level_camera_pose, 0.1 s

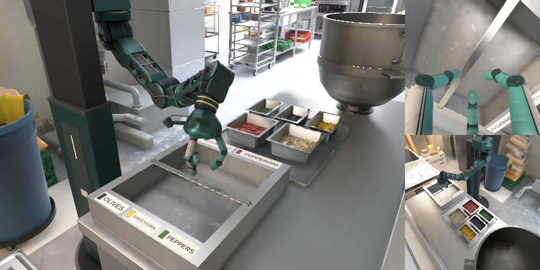R -7 461 715, -4 100 -7, 55 7 83, 50, tips 0 -37 153, 27 16 152, -27 15 151. Base. Camera 1446, 0 46 89, 100 1 0
R498615429496600493555507583050t500500500i500500500m500500500 B500500500

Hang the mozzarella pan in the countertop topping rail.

R506613434498599488545511589085t500483500i519511501m481511501
